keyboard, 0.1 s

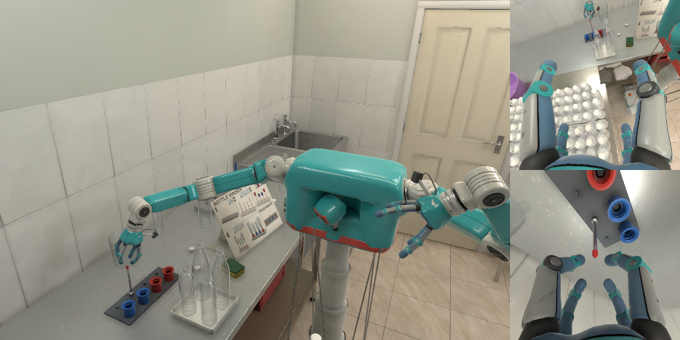R -485 849 1131, -30 94 -17, -24 -25 -94, 42, tips 0 -28 123, 27 0 123, 0 28 123, -28 0 123. L 352 464 747, -69 67 28, 5 -34 94, 126, tips 0 73 123, 73 0 123, 0 -73 123, -73 0 123. Base. Camera 1041, 1 39 92, 100 -1 0

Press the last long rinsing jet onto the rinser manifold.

R> f11 w1 x12 thumb 0 8 0 index -8 0 0 middle 0 -10 0 ring 8 0 0
